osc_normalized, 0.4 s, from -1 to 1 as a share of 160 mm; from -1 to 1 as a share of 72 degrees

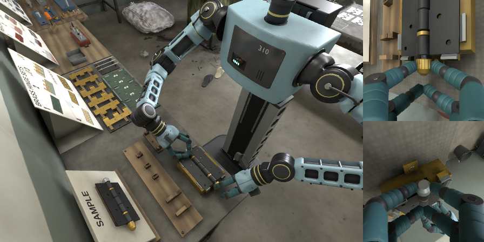R 398 23 880, -38 64 -67, -88 -1 48, 15, tips 18 -15 130, 19 15 130, -19 5 126, -19 -5 126. L 387 207 864, 57 -37 -73, -79 -1 -61, 15, tips 19 16 130, 19 -16 130, -19 -6 127, -19 6 127. Base. Camera 652 315 1565, -38 -49 -79, -79 61 1

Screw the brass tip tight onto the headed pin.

[-0.021, -0.002, 0.007, 0.000, -0.199, 0.000, 0.99, 0.000, 0.000, 0.000, 0.000, 0.000, 0.000, 0.000, 0.000, 0.000, 0.000, 0.000, 0.000, -0.002, 0.004, -0.009, -0.003, 0.362, 0.006, 0.57, 0.001, 0.066, 0.014, 0.000, -0.086, 0.021, 0.000, -0.047, 0.009, 0.000, 0.047, 0.009, 0.000, 0.000, 0.000]
